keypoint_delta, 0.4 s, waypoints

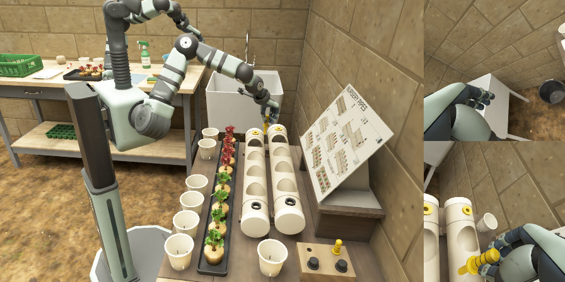R 235 532 1108, 1 100 1, 86 -1 51, 7, tips 13 29 104, 19 51 106, 4 45 103, -10 43 102. L -82 313 1444, 0 100 0, -83 0 -56, 81, tips 13 10 103, 18 -89 104, 3 -90 105, -11 -90 102. Base. Camera 796, 0 50 87, 100 0 0

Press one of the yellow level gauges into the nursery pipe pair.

R486519600508500499492500497t504513496i499485495m500500500r500500500 L500500500500500500500500500 B500500500
